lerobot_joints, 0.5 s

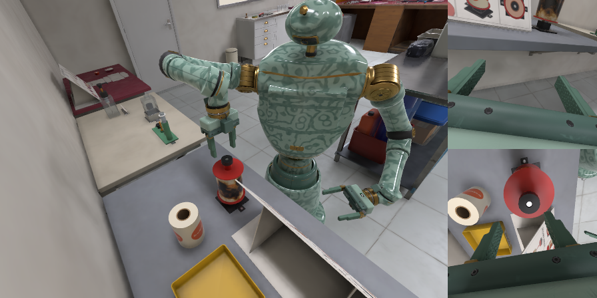R joints 136 50 -109 114 -102 103 150, 464 -222 1041, 7 3 -100, -84 53 -5, 66. L joints -14 33 -9 103 142 -58 84, 355 162 742, 44 -90 -7, -90 -44 0, 110. Torso joints 247. Base. Camera 938 -3 1457, -71 -32 -63, -34 94 -10
{"right_j1.pos": 136.4, "right_j2.pos": 50.2, "right_j3.pos": -109.2, "right_j4.pos": 114.0, "right_j5.pos": -102.0, "right_j6.pos": 103.0, "right_j7.pos": 150.0, "right_grip.pos": 60, "left_j1.pos": -13.7, "left_j2.pos": 32.9, "left_j3.pos": -9.3, "left_j4.pos": 103.1, "left_j5.pos": 142.2, "left_j6.pos": -57.6, "left_j7.pos": 84.4, "left_grip.pos": 100, "t1.pos": 247.0, "forward.pos": 0.0, "left.pos": 0.0, "turn_left.pos": 0.0}

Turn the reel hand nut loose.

{"right_j1.pos": 137.0, "right_j2.pos": 48.8, "right_j3.pos": -110.3, "right_j4.pos": 114.1, "right_j5.pos": -100.1, "right_j6.pos": 105.7, "right_j7.pos": 163.9, "right_grip.pos": 60, "left_j1.pos": -13.7, "left_j2.pos": 32.9, "left_j3.pos": -9.3, "left_j4.pos": 103.0, "left_j5.pos": 142.3, "left_j6.pos": -57.6, "left_j7.pos": 84.3, "left_grip.pos": 100, "t1.pos": 247.3, "forward.pos": 0.0, "left.pos": -0.2, "turn_left.pos": 0.0}
